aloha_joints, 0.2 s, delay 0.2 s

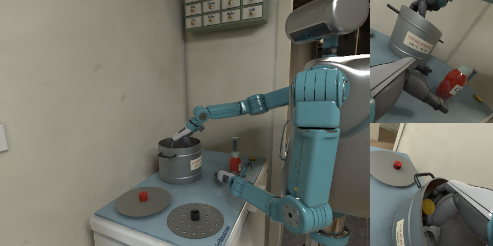R joints 74 5 -79 55 56 -51 21, 611 22 144, 0 0 -100, 84 54 0, 46, tips 16 16 125, 24 79 126, 6 76 125. L joints 0 6 -36 88 66 -11 15, 391 -82 56, 10 -96 -28, -99 -10 0, 95, tips 15 8 124, 21 -101 126, 4 -102 125. Torso joints 415. Base. Camera -12 837 504, 57 -80 -19, -81 -58 -4
[-0.001, 0.104, -0.625, 1.542, 1.156, -0.196, 0.262, 0.99, 0.015, 0.008, 0.124, 0.021, -0.101, 0.126, 0.004, -0.102, 0.125, 1.283, 0.081, -1.371, 0.954, 0.972, -0.892, 0.367, 0.48, 0.016, 0.016, 0.125, 0.024, 0.079, 0.126, 0.006, 0.076, 0.125, 0.415, 0.000, 0.000, 0.000]

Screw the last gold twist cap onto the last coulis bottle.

[-0.002, 0.104, -0.624, 1.542, 1.156, -0.196, 0.262, 0.99, 0.015, 0.008, 0.124, 0.021, -0.102, 0.126, 0.004, -0.102, 0.125, 1.294, 0.087, -1.366, 0.971, 0.975, -0.909, 0.373, 0.57, 0.016, 0.011, 0.125, 0.024, 0.082, 0.126, 0.006, 0.081, 0.125, 0.415, 0.000, 0.000, 0.000]
